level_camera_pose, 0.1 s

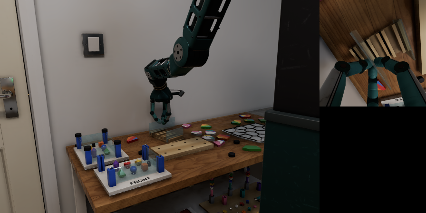R 3 305 1066, 0 100 0, -35 0 -94, 2, tips 0 -9 150, 10 6 152, -7 4 150. Base. Camera 381, -1 22 98, 100 3 0
R501576517500600500465500406002t500500500i500500500m500500500 B500500500

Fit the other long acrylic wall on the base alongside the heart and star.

R498570510500600499463500407000t500505497i486492492m510494494
